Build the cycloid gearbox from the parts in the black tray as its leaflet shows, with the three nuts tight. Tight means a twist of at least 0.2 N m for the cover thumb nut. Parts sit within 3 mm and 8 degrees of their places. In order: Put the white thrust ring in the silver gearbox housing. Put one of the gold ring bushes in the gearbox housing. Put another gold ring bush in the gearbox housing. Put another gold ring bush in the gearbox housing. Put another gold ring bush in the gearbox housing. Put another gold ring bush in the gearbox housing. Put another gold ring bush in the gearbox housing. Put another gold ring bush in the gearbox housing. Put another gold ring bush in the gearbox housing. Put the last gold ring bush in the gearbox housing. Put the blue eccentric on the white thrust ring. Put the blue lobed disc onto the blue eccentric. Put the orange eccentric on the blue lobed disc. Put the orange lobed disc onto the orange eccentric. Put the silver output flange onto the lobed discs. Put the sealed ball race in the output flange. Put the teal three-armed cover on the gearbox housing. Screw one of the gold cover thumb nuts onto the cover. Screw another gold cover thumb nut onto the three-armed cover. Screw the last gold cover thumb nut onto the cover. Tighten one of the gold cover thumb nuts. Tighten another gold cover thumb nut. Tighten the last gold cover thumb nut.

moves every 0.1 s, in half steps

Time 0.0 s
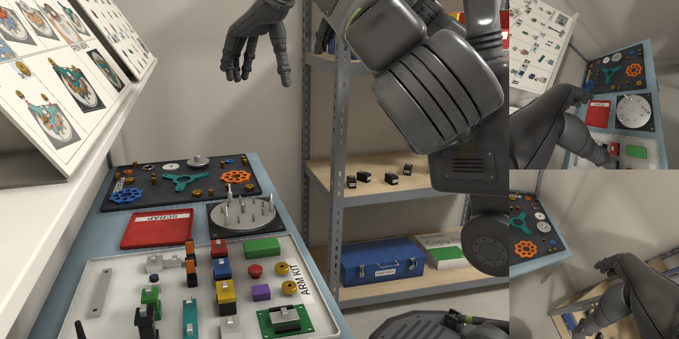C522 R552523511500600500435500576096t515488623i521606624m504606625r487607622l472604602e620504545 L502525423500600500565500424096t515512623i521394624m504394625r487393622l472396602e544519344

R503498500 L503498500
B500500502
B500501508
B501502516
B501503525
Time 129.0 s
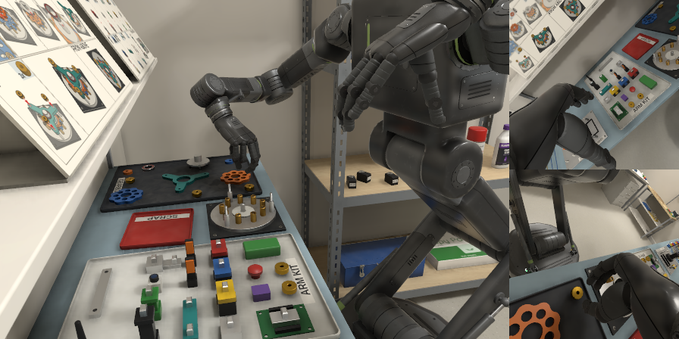C522 R489593490500600500576500435023t515527625i524566625m506566625r490541566l479539560e516553561 L542531369501600500600499496096t515512623i521394624m504394625r487393622l472396602e628508326

R470514605501486499500
R470516605501486499500
R469516607501486501500
R471514608501488501500
R470514605501488501500
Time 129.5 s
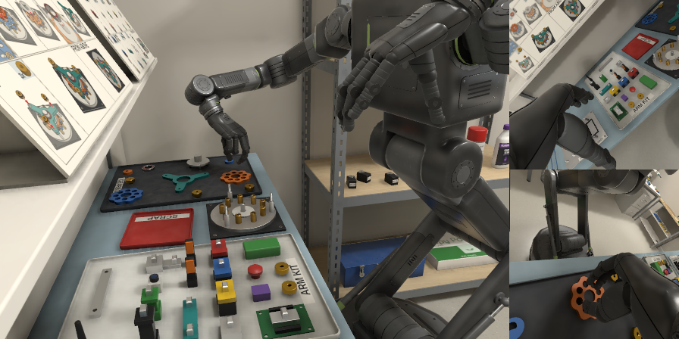C522 R481597517500600499583500444023t515527625i524566625m506566625r490541566l479539560e520543571 L542531369501600500600499496096t515512623i521394624m504394625r487393622l472396602e628508326

R472514607501488499500
R472514601501488499500
R479512580503490500500
R484508560501492501500
R491502530
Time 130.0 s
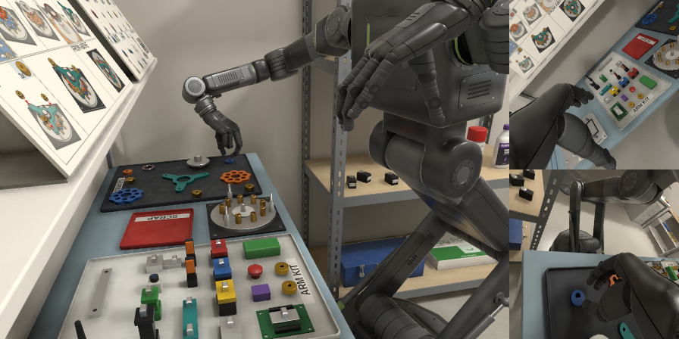C522 R475601540500600499588500452023t515527625i524566625m506566625r490541566l479539560e521538573 L542531369501600500600499496096t515512623i521394624m504394625r487393622l472396602e628508326

R496500510
hold
hold
hold
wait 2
R500498497
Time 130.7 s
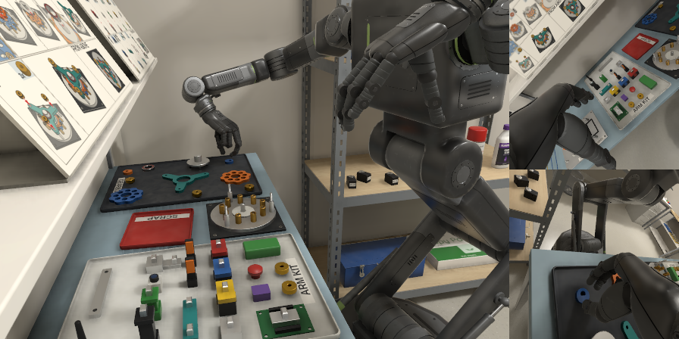C522 R475601541500600500588500452023t515527625i524566625m506566625r490541566l479539560e521538573 L542531369501600500600499496096t515512623i521394624m504394625r487393622l472396602e628508326

hold
hold
R499500499
hold
hold
R500518500501498499500t500495500i500505500m500506500
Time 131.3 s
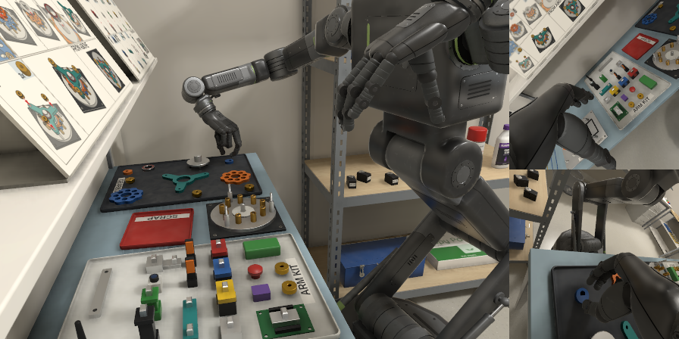C522 R475601541500600500588500452024t515527625i524566625m506566625r490541566l479539560e521538573 L542531369501600500600499496096t515512623i521394624m504394625r487393622l472396602e628508326

R500536500t500494500i500506500m500507500
R500538500
R500524500
hold
R501504499
